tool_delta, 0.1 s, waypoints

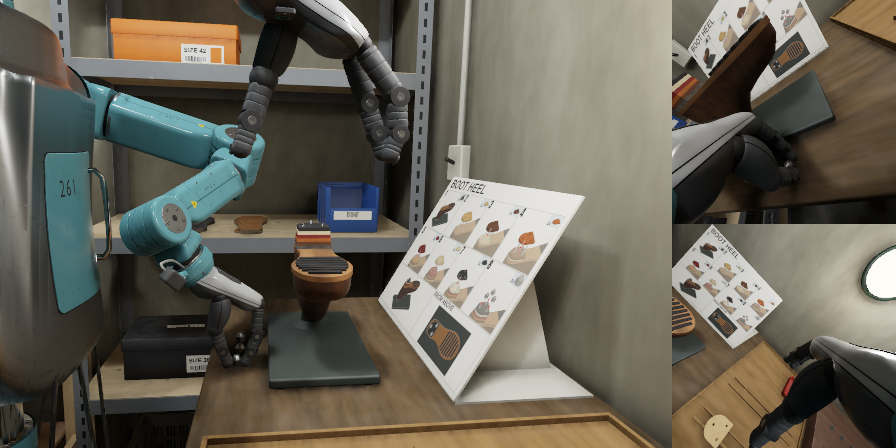R -16 -4 400, 0 100 0, 97 0 24, 96, tips 15 -12 123, 21 106 124, 4 106 125. L -135 300 676, 0 100 0, -85 0 -53, 9, tips 15 -32 125, 24 -54 126, 6 -58 125. Base. Camera 314, 0 15 99, 100 -2 0

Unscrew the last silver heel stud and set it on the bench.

R499501500 L500500502500500500509t500505500i500494500m500495500 B500500500
